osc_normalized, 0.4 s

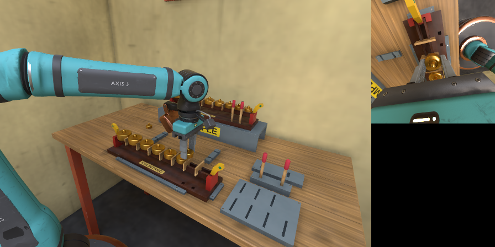R 483 -62 124, -1 1 -100, -91 -41 0, 38. Base. Camera 180 -533 479, 48 78 -41, 85 -52 1

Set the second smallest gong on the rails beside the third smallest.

[0.035, -0.024, -0.073, 0.000, 0.000, 0.000, 0.49, 0.000, 0.000, 0.000]
